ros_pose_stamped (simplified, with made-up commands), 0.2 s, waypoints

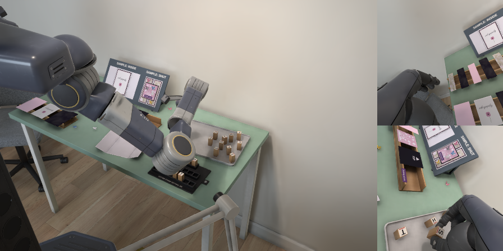R 499 -346 80, 0 0 -100, 82 57 0, 3, tips 15 34 124, 16 60 125, 6 45 62, -10 43 56, -22 41 51. L 454 329 321, 0 0 -100, -100 0 0, 96, tips 15 12 123, 21 -106 124, 4 -106 125, -13 -107 122, -28 -104 102. Base. Camera -504 -684 801, 78 25 -57, 30 -95 0
right_pose: {position: {x: 0.4990, y: -0.3461, z: 0.0796}, orientation: {x: 0.461, y: 0.887, z: -0.001, w: 0.002}}
right_gripper: {position: 0.0032}
right_thumb: {thumb_x: 0.0149, thumb_y: 0.0343, thumb_z: 0.1242}
right_index: {index_x: 0.0155, index_y: 0.0602, index_z: 0.1253}
right_middle: {middle_x: 0.0064, middle_y: 0.0447, middle_z: 0.0624}
right_ring: {ring_x: -0.0101, ring_y: 0.0425, ring_z: 0.0558}
right_little: {little_x: -0.0220, little_y: 0.0415, little_z: 0.0509}
left_pose: {position: {x: 0.4545, y: 0.3292, z: 0.3211}, orientation: {x: 0.707, y: -0.707, z: 0.000, w: 0.001}}
left_gripper: {position: 0.0960}
left_thumb: {thumb_x: 0.0151, thumb_y: 0.0120, thumb_z: 0.1231}
left_index: {index_x: 0.0211, index_y: -0.1057, index_z: 0.1242}
left_middle: {middle_x: 0.0040, middle_y: -0.1062, middle_z: 0.1253}
left_ring: {ring_x: -0.0125, ring_y: -0.1069, ring_z: 0.1215}
left_little: {little_x: -0.0281, little_y: -0.1044, little_z: 0.1022}
base: {forward: 0.0000, left: 0.0000, turn_left: 0.000}

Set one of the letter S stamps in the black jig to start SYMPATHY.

right_pose: {position: {x: 0.4511, y: -0.3382, z: 0.0851}, orientation: {x: 0.390, y: 0.921, z: 0.002, w: -0.001}}
right_gripper: {position: 0.0000}
right_thumb: {thumb_x: 0.0159, thumb_y: 0.0447, thumb_z: 0.1212}
right_index: {index_x: 0.0165, index_y: 0.0504, index_z: 0.1222}
right_middle: {middle_x: 0.0064, middle_y: 0.0448, middle_z: 0.0623}
right_ring: {ring_x: -0.0106, ring_y: 0.0421, ring_z: 0.0562}
right_little: {little_x: -0.0214, little_y: 0.0417, little_z: 0.0516}
left_pose: {position: {x: 0.4548, y: 0.3291, z: 0.3214}, orientation: {x: 0.707, y: -0.707, z: 0.000, w: 0.001}}
